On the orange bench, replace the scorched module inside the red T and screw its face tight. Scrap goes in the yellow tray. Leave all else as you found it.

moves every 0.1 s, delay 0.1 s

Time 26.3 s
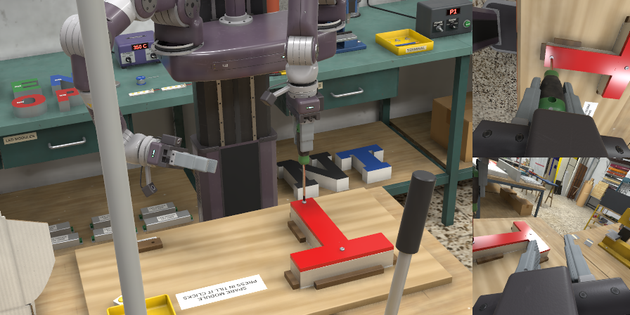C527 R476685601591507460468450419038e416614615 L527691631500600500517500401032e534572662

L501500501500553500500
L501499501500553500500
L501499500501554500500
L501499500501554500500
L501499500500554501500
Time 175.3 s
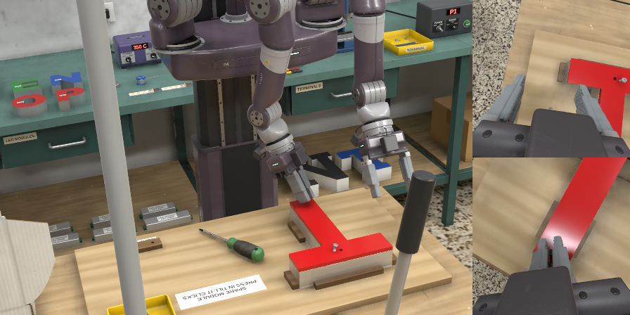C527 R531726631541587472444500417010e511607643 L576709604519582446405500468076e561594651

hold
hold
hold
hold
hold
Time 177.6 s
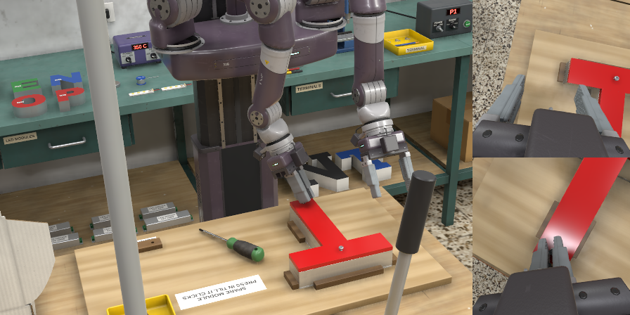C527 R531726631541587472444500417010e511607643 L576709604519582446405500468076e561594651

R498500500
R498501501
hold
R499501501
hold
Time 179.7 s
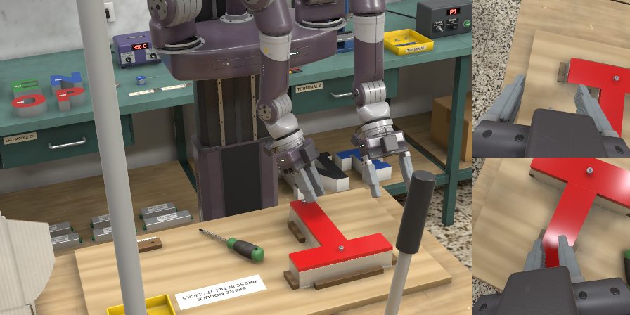C527 R536717614539587469437500422023e507598637 L576709604519582446405500468076e561594651

R516499451499507500500
R516500451499506500500
R515500453499506499500
R512501462500504499500
R508501474500503500500
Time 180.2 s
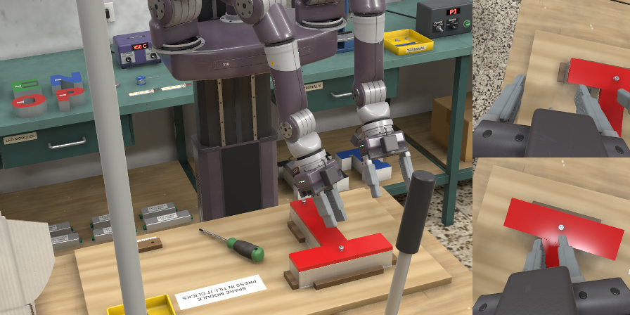C527 R545717587535587464428500431023e505604628 L576709604519582446405500468076e561594651

R504500487
hold
hold
hold
hold
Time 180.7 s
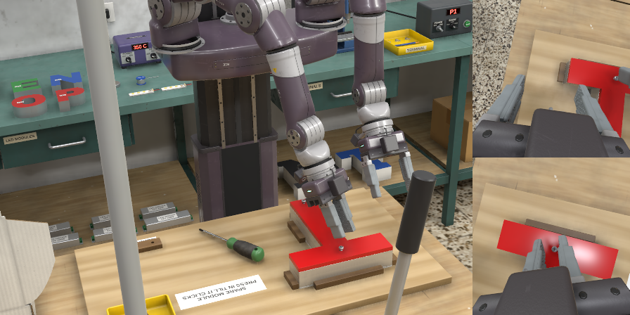C527 R547718580534587463426500433023e504607626 L576709604519582446405500468076e561594651

hold
R499505500
R498511501
R498515501
R499517501
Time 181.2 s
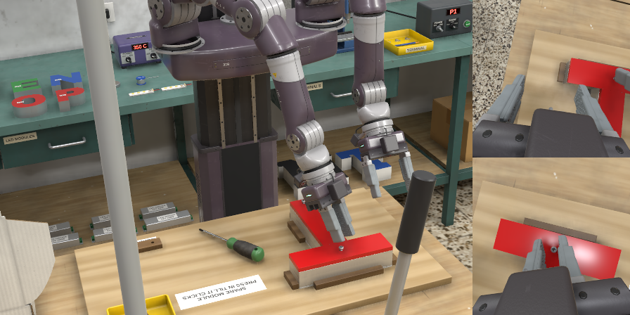C527 R547721580534587463426500433023e504609625 L576709604519582446405500468076e561594651

R499514501
R499508501
R499503501
hold
hold
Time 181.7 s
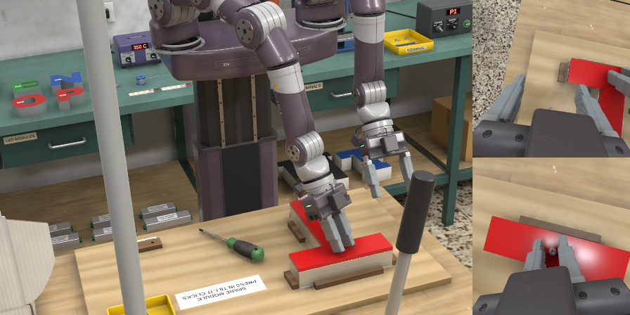C527 R547727580534587463426500433023e505615625 L576709604519582446405500468076e561594651

R499499501500500500477
hold
hold
hold
hold
hold
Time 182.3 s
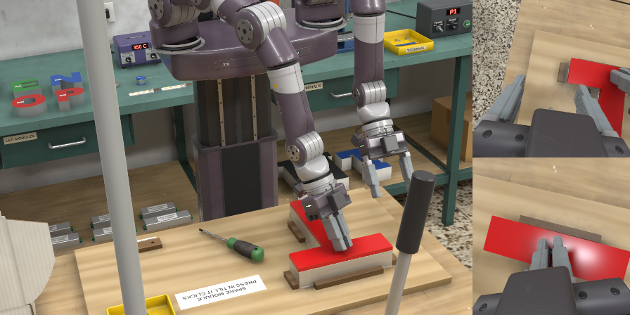C527 R547727580534587463426500433009e505615625 L576709604519582446405500468076e561594651

R499498501
R499496501
R500496501
R501496501
R502496501
R502497501
hold
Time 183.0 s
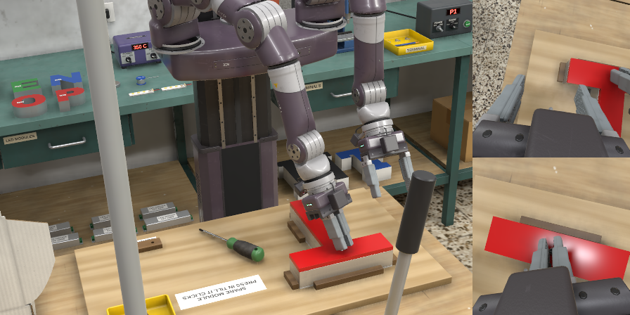C527 R547726580534587463426500433009e505615625 L576709604519582446405500468076e561594651

hold
R500500501
R500501501
hold
R500501501
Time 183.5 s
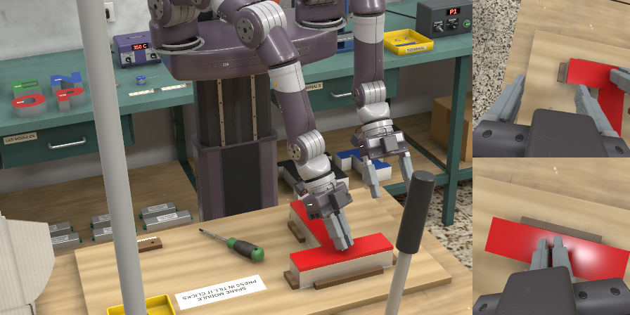C527 R547726580534587463426500433009e505615625 L576709604519582446405500468076e561594651

hold
hold
hold
R499499501500500500514
hold
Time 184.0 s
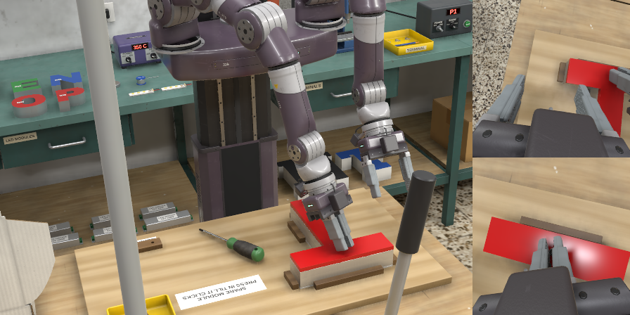C527 R548727580534587463426500433012e505616625 L576709604519582446405500468076e561594651

hold
hold
R499497501 L497496501501499501497
R499492501 L494492502503496502500
R497485502 L489484503507492505500
R494478503 L483475504511487509500
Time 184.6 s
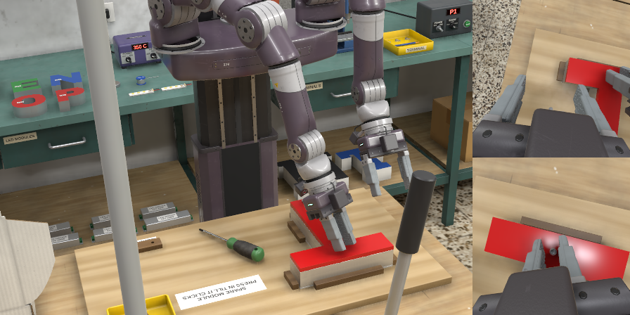C527 R548725580534587463426500433023e505614625 L575708604519583448406499465073e560592651

R488478507500500500503 L479471505512485511495
R482484510 L478472504511486512500
R478491512500499500500 L479475503510488513500
R477494512 L481477502508489513497
R477497511500499500500 L483480501506491513500
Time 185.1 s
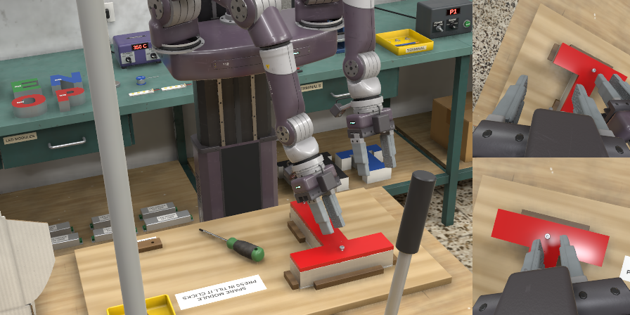C527 R540717584534587463427500432026e502603626 L565695606511594469418491443068e554576650

R477499512 L484482502505493512500
R476499513500499500500 L485482503505493512500
R473499515500499500504 L484480504505492513497
R464500519500499500500 L478473504506491519500
R455502523500498500505 L472465503505490525497
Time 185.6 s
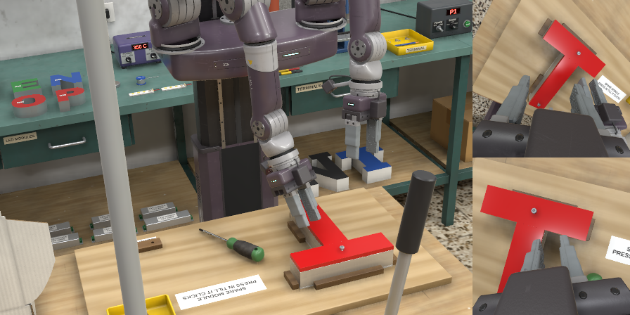C527 R528716590535586464428500431028e496599625 L557685607493598479431481430062e555565649

R452504525e476501488 L470462501504491528500e506493509
R452505525500499500500 L470462500502492528500e511491511
R452507525500498500500 L472463500500494528500e511494509
R452508525500498500504 L476467499498496525500e511497506
R452509525500498500500 L482476499498498519500e508500503
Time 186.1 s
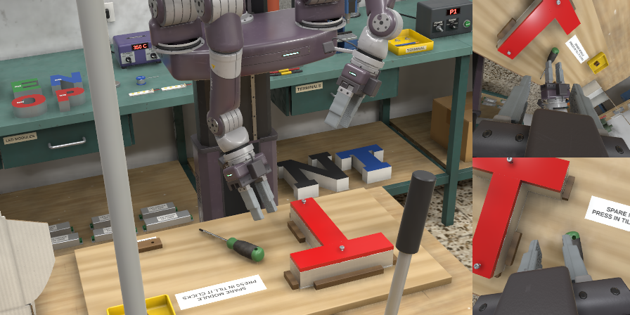C527 R500719604536586465431500428037e478601618 L541664608448583481460457419059e561558657

R453510525 L489484500498499512500e506501501
R456511524500499500500 L495492500499499506500e504502500
R462510521500499500500 Le502501499
R472507515
R483504510500499501500
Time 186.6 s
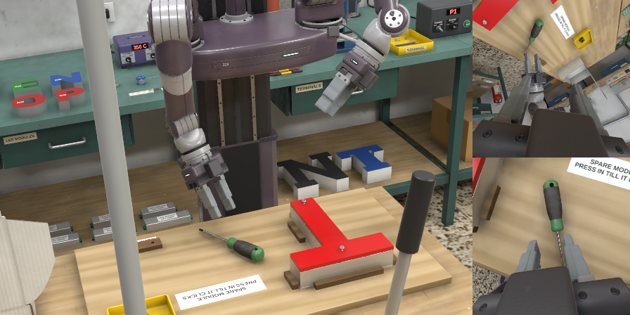C527 R479724615538586466432500426037e456608616 L537659608437575479468450419059e562558657

R493502505
hold
hold
hold
R499499501
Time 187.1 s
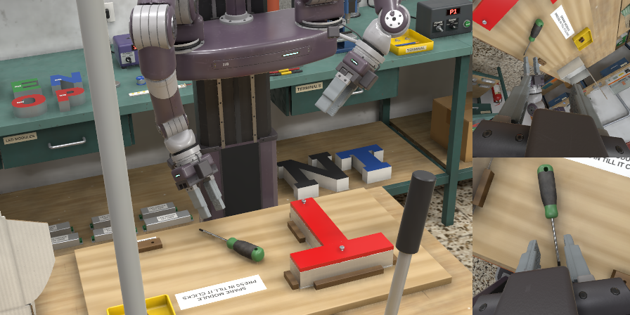C527 R474726617537586466433500426037e450610616 L537659607437574479468450419059e562558657

L499499502
hold
L500499502
hold
hold
hold
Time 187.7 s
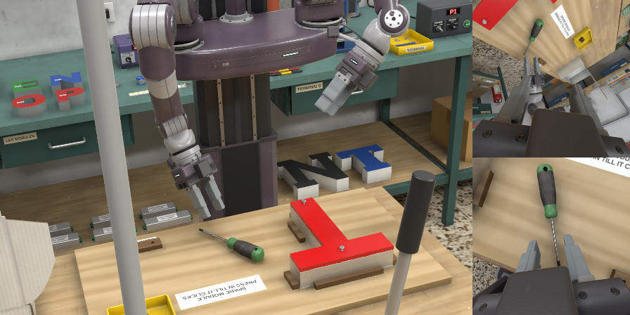C527 R474725617537587466433500426037e450610616 L537659608437574479468450419059e562558657

R501503499
R503508497
R505514493501501500500
R507518492
R508520491500501500500
R508519493
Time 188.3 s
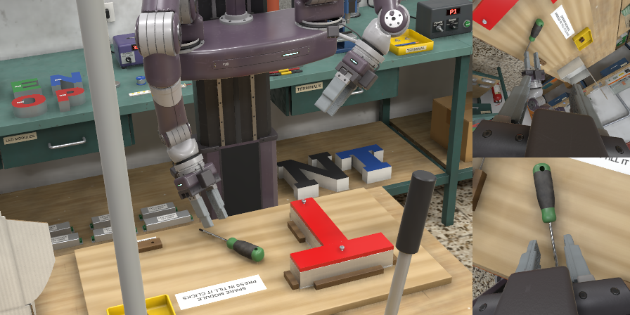C527 R476733614537587467432501426037e454617615 L537659608437574479468450419059e562558657

R507516494
R506513495
R504509497
R502506499
hold
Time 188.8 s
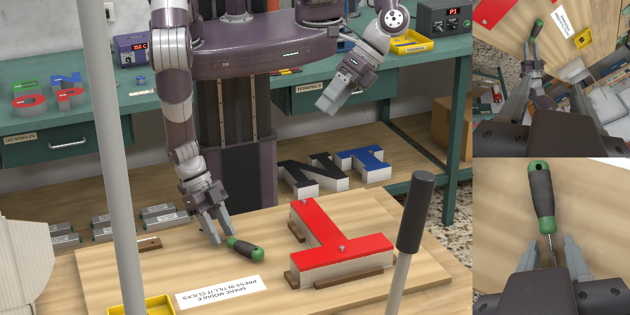C527 R479740611537587466432500427037e458623615 L537659608437574479468450419059e562558657

hold
R500499501500500500463
hold
hold
hold
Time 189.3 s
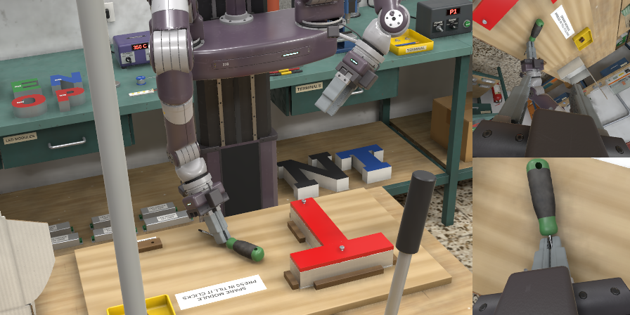C527 R480741610537587466432500427005e458624615 L537659608437574479468450419059e562558657

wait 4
R501499501
hold
hold
hold
R500493501 L499501501
R500486501 L497503501
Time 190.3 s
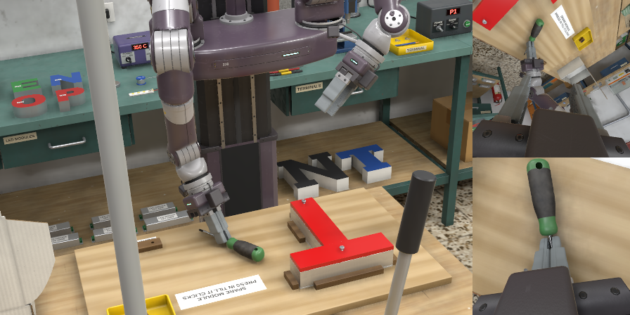C527 R480741610537587466432500427005e459624615 L537659608437574479468450419059e562558657

R501476501 L495505500
R502467500498499499500 L494506500
R507464497493495496500 L493508499
R513465494488490493500 L492509499
R520467490482486489500 L491509498
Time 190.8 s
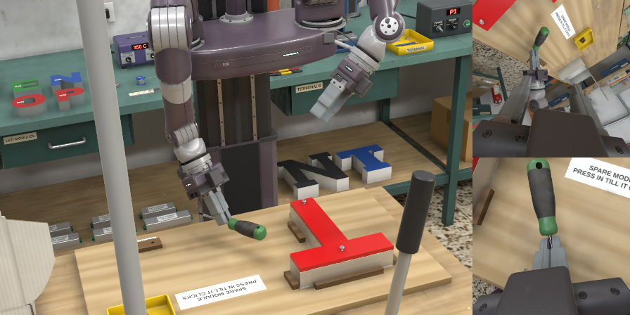C527 R482726610541583463436497424005e458612615 L534663607437574479468450419059e561560655

R524468488478483486500 L492509498500500500500
R527468487475482484500 L492509499
R527468487474482484500 L493507499
R527467489473483483500 L495505499
R527466490473483482500 L497503500
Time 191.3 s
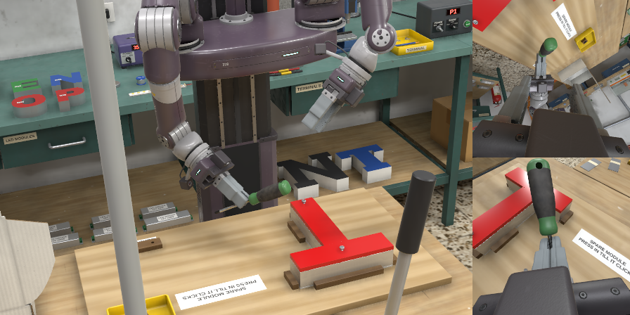C527 R497707602574546452460472413005e452614616 L529668605437575479468450419059e559564651

R526467491475485482500
R523470492478487483500
R517477494483491486500
R511485497489494490500
R505492500494497495500
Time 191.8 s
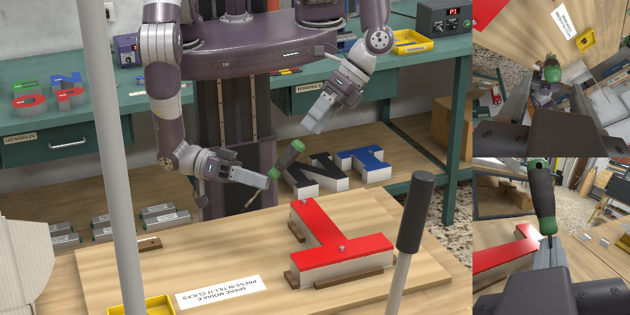C527 R507695598590510458468452418005e452620616 L529668605437574479468450419059e559564651

R501496501
hold
hold
hold
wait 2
L501499501
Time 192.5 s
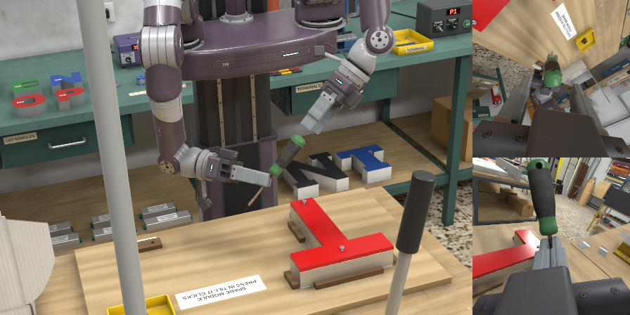C527 R507693598591507460468451419005e453622616 L529668605437574479468450419059e559564651

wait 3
L497502500
L493506499
L487511498
L483515496
L481519495
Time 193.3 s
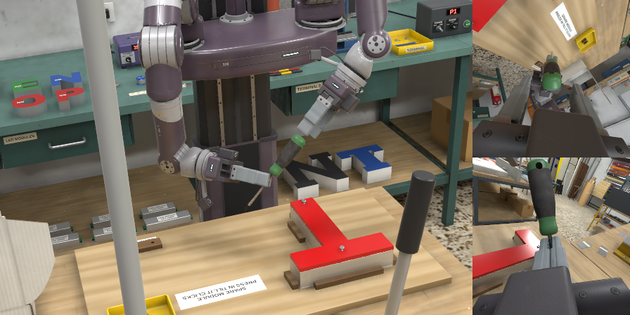C527 R507693598591507460468451419005e453622616 L526671604437574479468450419059e557567649

L482519495500500500500
L484518497
L486515497
L490510498500500500500
L494506500
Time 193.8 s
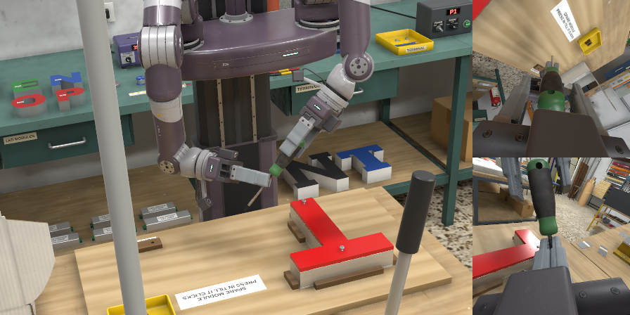C527 R507693598591507460468451419005e453622616 L517681601437575480468451419059e551575643

L498502501
L500500501
hold
L501499501500500500460
L500499501500500500460
